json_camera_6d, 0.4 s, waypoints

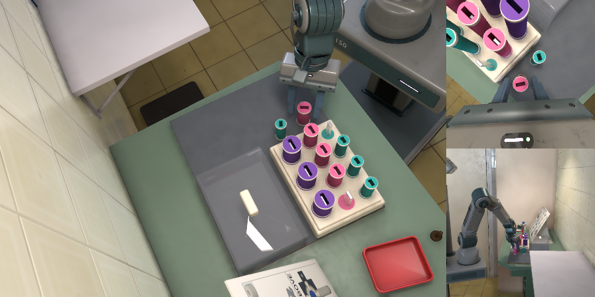R 173 -85 904, 3 68 73, -95 -21 23, 43. Camera 874, -13 -40 -91
{"arm": {"position": [0.173, -0.085, 0.904], "rotation": [-0.308, 0.701, -0.644, -0.951, -0.207, 0.229], "gripper": 0.043}}

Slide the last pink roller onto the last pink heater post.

{"arm": {"position": [0.173, -0.085, 0.904], "rotation": [-0.307, 0.701, -0.644, -0.951, -0.207, 0.229], "gripper": 0.000}}
